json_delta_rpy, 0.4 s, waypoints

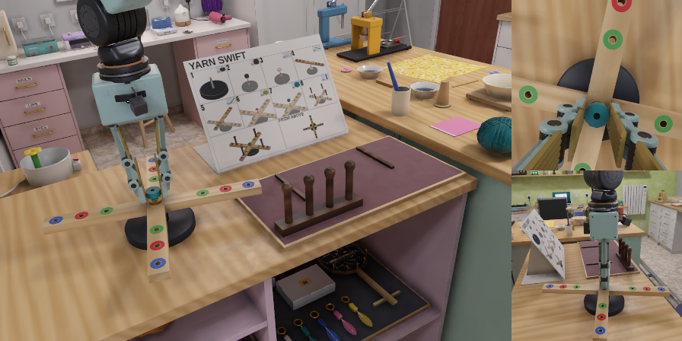R 866 349 104, 0 0 -100, 18 98 0, 31. Camera 69 482 555, 79 -37 -49, -46 -88 -8

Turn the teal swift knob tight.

{"arm": {"position": {"x": 0.0, "y": -0.2, "z": 0.0}, "rotation": {"roll": 0.0, "pitch": 0.0, "yaw": -4.5}, "grip": 0.14}}
